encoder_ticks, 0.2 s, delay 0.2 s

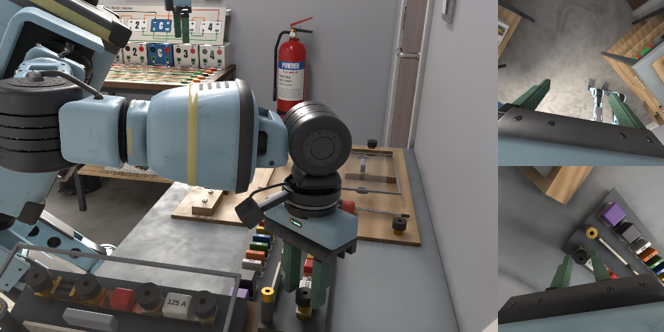R joints 93 97 -65 83 -87 87 143, 359 -687 866, -1 -1 -100, -40 92 0, 34. L joints 13 120 35 113 121 -91 37, 418 369 1046, 0 0 -100, 0 -100 0, 110. Torso joints 342. Base. Camera 128 -1147 1255, 29 87 -39, 95 -32 0
3102,3150,1307,2992,1060,3040,3680,34,2191,3411,2448,3330,3423,1018,2467,110,342,0,0,2048

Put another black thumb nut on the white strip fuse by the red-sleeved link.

3138,3178,1359,3119,1067,3119,3673,34,2192,3411,2449,3330,3424,1017,2467,110,341,0,0,2048
